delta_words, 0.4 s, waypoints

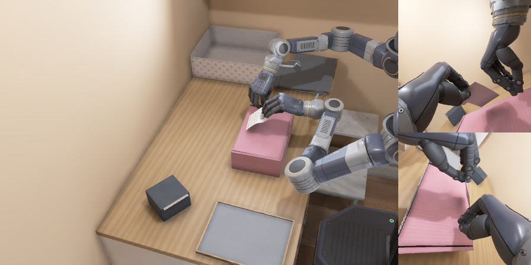R 158 1069 1256, -5 100 -6, -63 -8 -77, 0, tips 14 39 123, 22 48 125, 4 49 125, -12 51 121, -27 53 109. L 160 1011 1162, -80 59 15, 57 81 -12, 0, tips 15 -40 124, 20 -50 126, 4 -51 126, -12 -45 121, -28 -49 109. Base. Camera 2009, -6 69 72, 100 9 0

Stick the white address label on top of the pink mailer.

R right 0t500503499i500502500m500500501r500500500l500500500 L right 16 down 50 near 5 tipaway 0t499490497i500508497m500504498r500499500l500499500 B500500500
